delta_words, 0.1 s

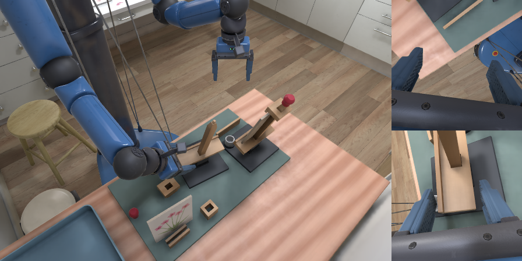R -34 648 413, 52 69 50, 48 25 -84, 64. L 117 522 648, 7 99 -9, -99 8 10, 94. Base. Camera 1542, 0 78 63, 100 0 0

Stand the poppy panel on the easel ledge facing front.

R left 11 up 15 near 10 tipaway 0 L right 0 B500500500
